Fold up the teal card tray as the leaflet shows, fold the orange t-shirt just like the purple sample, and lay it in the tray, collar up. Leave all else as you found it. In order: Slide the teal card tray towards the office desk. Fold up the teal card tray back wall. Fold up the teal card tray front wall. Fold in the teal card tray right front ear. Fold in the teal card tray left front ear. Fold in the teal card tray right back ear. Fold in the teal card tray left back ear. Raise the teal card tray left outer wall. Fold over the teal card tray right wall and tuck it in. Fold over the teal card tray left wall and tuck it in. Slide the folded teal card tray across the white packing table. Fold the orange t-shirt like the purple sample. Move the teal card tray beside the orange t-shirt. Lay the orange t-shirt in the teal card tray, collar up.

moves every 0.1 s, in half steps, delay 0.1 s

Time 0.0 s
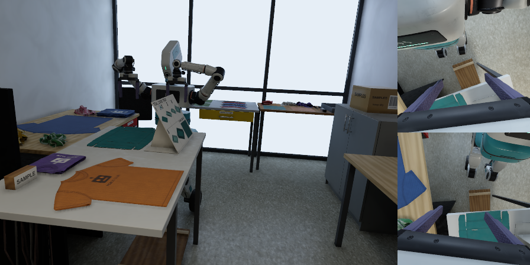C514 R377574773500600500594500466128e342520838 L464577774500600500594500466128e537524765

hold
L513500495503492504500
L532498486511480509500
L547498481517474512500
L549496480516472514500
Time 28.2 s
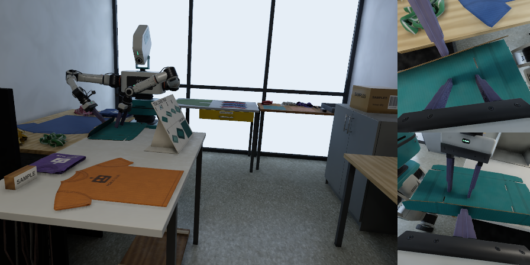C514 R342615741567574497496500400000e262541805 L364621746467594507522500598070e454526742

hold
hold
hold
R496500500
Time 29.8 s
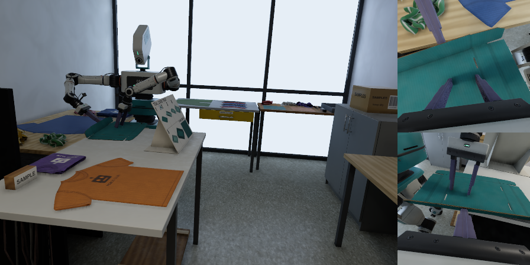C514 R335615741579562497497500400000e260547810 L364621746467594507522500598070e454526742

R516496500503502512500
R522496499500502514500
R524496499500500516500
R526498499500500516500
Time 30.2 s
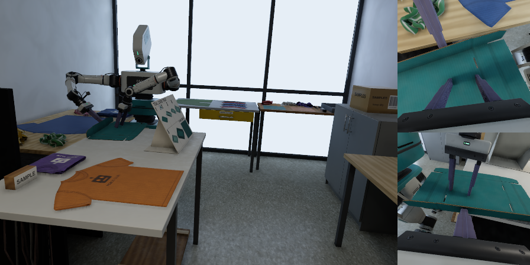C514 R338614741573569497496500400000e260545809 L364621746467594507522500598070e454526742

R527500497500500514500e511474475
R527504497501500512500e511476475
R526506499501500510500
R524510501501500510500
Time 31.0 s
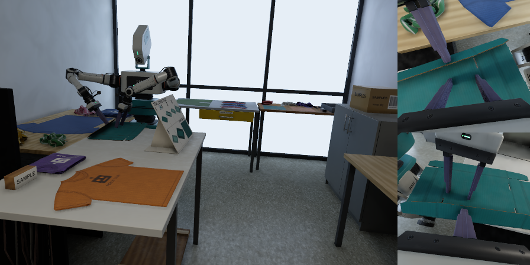C514 R346616741558581497496499400000e264538800 L364621746467594507522500598070e454526742

hold
hold
hold
hold
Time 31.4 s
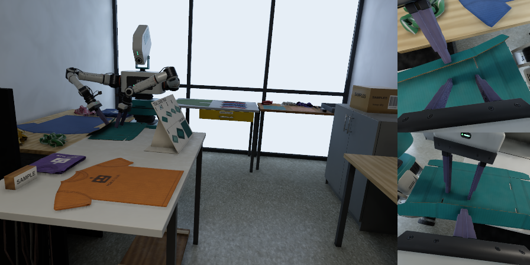C514 R347617741557582497496500400000e265537799 L364621746467594507522500598070e454526742

hold
R518506500500500500500
R524508499
R528510499
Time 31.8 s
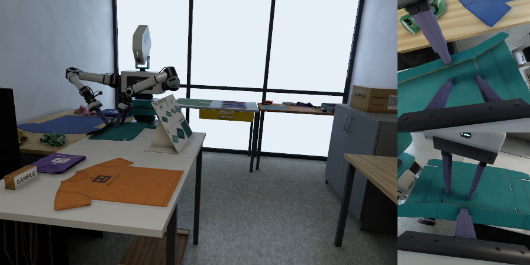C514 R347617741556582497496499400000e265536798 L364621746468594507521500598070e454526742

R528512499
R526514501
R526516503
R522518503
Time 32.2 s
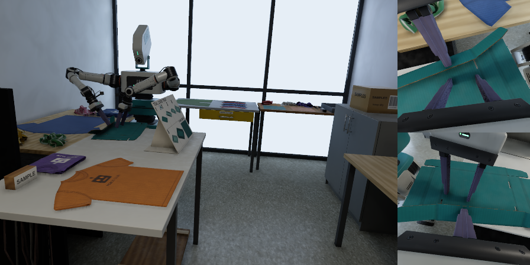C514 R349617740556583497496499400000e266536796 L364621747468595507522500598071e454526742

L490514499
hold
hold
hold
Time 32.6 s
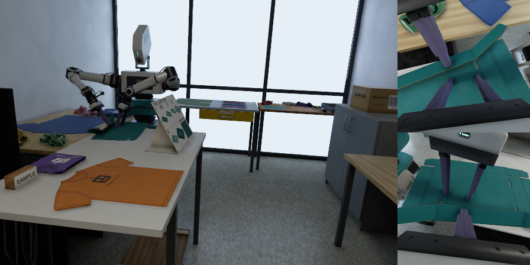C514 R350618740556583497496499400000e266536796 L364621747468595507522500598071e454526742

hold
R514504502503494494500
R508494501503490494500
R498488500501492490500
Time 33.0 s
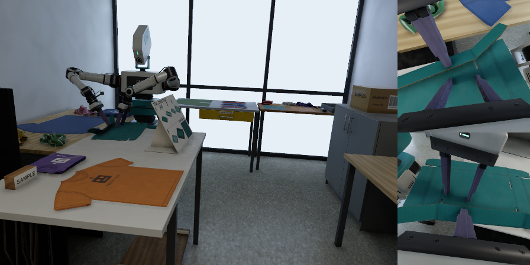C514 R350617740556583499499500400000e267536796 L364621747468594507522500598071e454526742

R486488500500498486500
R476492499500500484500
R472494501500500484500
R470498500500500484500
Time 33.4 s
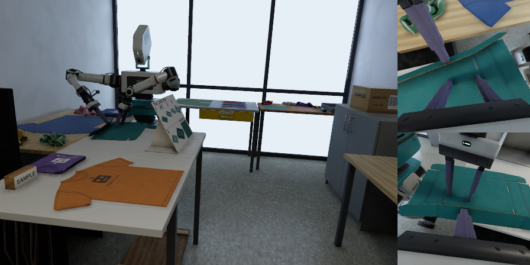C514 R346614740564577501501500400000e264539799 L364621747467594507522500598071e454526742

R470502500500500482500
R470508498500500482500
R470508496500500482500
R472512499500500482500
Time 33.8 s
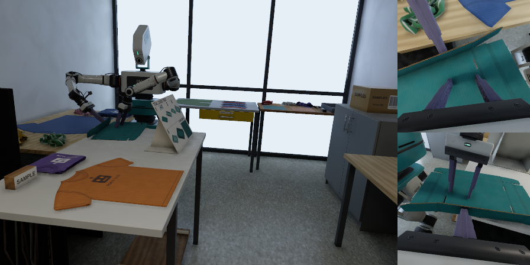C514 R340614740573568501501500400000e262544805 L364621747467594507522500598071e454526742

R474516499500500482500
R480516500500500484500
R484514498499502488500
R490508499501502492500
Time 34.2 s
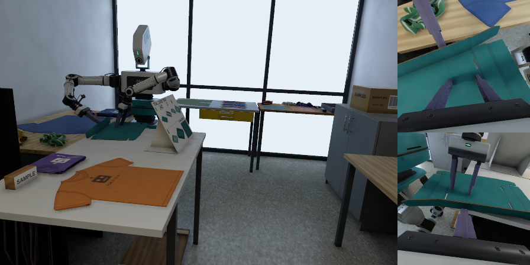C514 R335617740582558501501500400000e261549807 L364621747467594507522500598071e454526742

hold
R500502498
hold
hold
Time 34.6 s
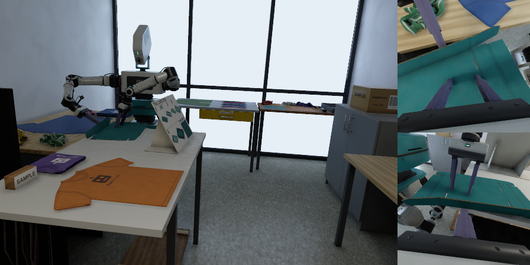C514 R334618740583556500500500400000e261550807 L364621747467594507522500598071e454526742

hold
hold
R498504498
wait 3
R496482500501500510500 L500496500
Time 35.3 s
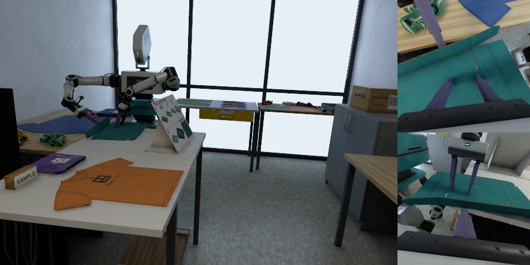C514 R334618740583556500500500400000e261550807 L364621747467594507522500598071e454526742

R494464499500500520500e499466508 L506478501500496502500
R496456500499500522500 L518466502499492506500
R498460502500500520500 L526470503501490508500
R498478500501500512500 L518484502
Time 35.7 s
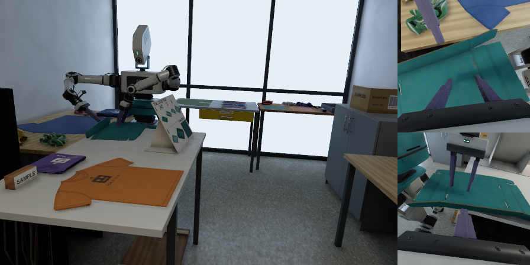C514 R333610740575567500500500400000e260545808 L366616747464593506518501598070e458523743

R500494500502500504500 L506494501500498502500
hold
R500500500
hold
hold
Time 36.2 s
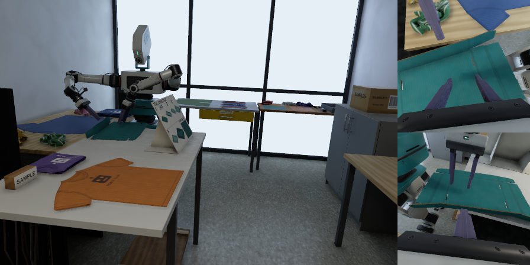C514 R333609740572569500500500400000e260543809 L368615747462592505516501599070e462522744

R502500500
hold
hold
hold
R504486498499500510540 L518494500500492504460
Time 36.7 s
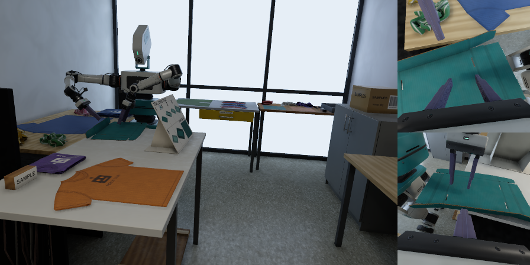C514 R333608740572569500500500400000e260543809 L368615747462593505516501599070e462522744

R509472495500500518540 L538486505501484508460e548476518
R519470494500500520540 L547482508501482510460
R527478491502500520540 L546482506501482510500
R534486488502500520540 L546484506501482510460
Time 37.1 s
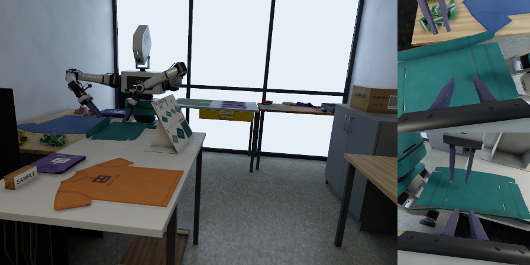C514 R336603739563578500500500400042e261539807 L376612748456590501504501600046e471518747

R538490488500500520540e525462457 L547488508501484510465
R540496489500500518540e527460459 L545490508501486510500
R539502491500500516500 L545492508501488512500
R539510493500500516500 L545498508501490512500e577526532
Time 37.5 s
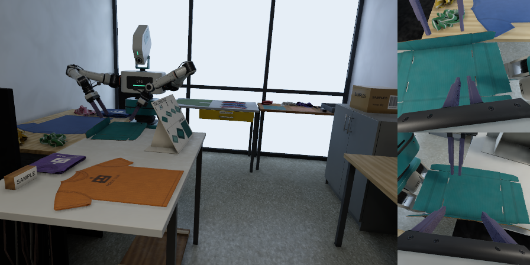C514 R345602737550586500500500400110e267531798 L386609750449586495492501600010e485516753

R539516495500500514500 L545502508499492512500e585548532
R539520495499500512500 L545504508498494514500e590564541
R539522497499500512500 L545504508498494514500e586568551
R534526498501500512500 L547504508498494514500e583568564
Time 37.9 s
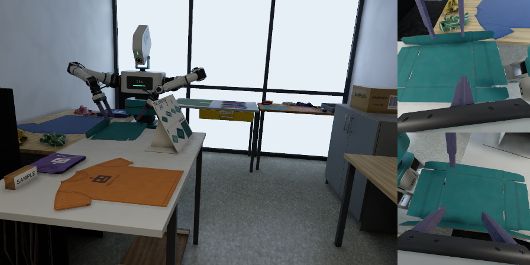C514 R353605735541591500500500400110e274526789 L396609752440580491486501599000e504526762

R529530497501500510500 L546504506498494514500e576564574
R520536498499500506500 L534504504499496510500
R514536498500500504500 L514502502
R506524499
